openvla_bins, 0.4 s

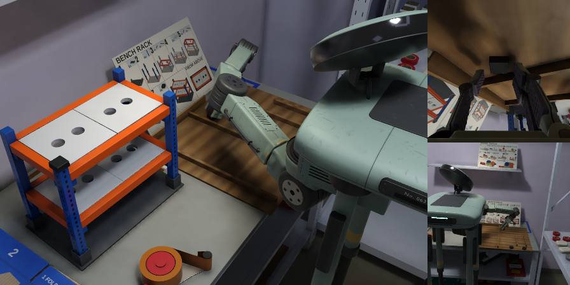R -2 -121 1734, -47 83 31, 52 55 -66, 50. Base. Camera 1043, 2 -78 -63

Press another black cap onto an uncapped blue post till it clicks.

128 132 131 128 128 128 106 128 128 128
